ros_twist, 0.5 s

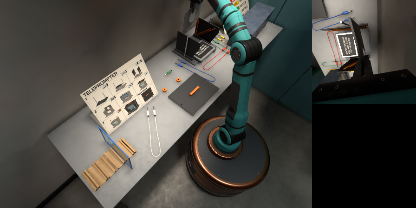R 666 -429 307, 0 0 -100, 100 -8 0, 4. Base. Camera 216 742 1058, 29 -46 -84, -85 -53 0

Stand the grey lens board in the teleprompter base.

twist: {linear: {x: 0.019, y: -0.003, z: -0.001}, angular: {x: 0.00, y: 0.00, z: -0.15}}
gripper: {position: 0.000}
cmd_vel: {linear: {x: 0.000, y: 0.000}, angular: {z: 0.000}}
